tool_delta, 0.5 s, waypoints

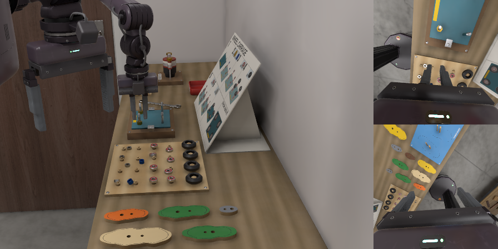R -187 259 662, 0 100 0, -77 0 -64, 110. L -149 478 1194, 0 100 0, 99 0 17, 21. Base. Camera 571, -1 39 92, 100 2 0

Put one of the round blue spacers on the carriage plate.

R501501500500500500500 L384491523500500453500 B500500500
